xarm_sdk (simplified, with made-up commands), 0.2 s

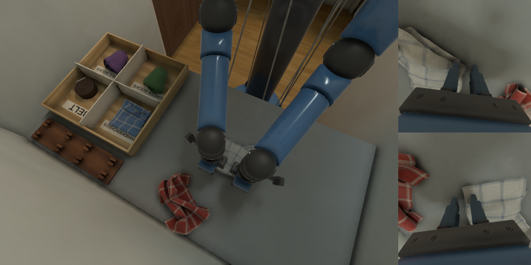R 522 8 29, 5 8 -100, -100 -3 -5, 27. L 518 105 29, 5 -8 -100, 100 3 5, 26. Base. Camera 664 68 731, -30 -22 -93, -50 86 -4
right.set_servo_cartesian([522.2, 7.8, 28.9, -177.1, 4.4, -88.2])
right.set_gripper_position(241)
left.set_servo_cartesian([518.5, 105.4, 28.9, 177.2, 4.4, 91.7])
left.set_gripper_position(233)
base.move(0.0, 0.0, 0.0)

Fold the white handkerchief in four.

right.set_servo_cartesian([526.4, 6.7, 47.5, -177.1, 4.3, -88.3])
right.set_gripper_position(268)
left.set_servo_cartesian([523.6, 103.8, 48.5, 177.1, 4.4, 91.7])
left.set_gripper_position(269)
base.move(0.0, 0.1, 0.0)
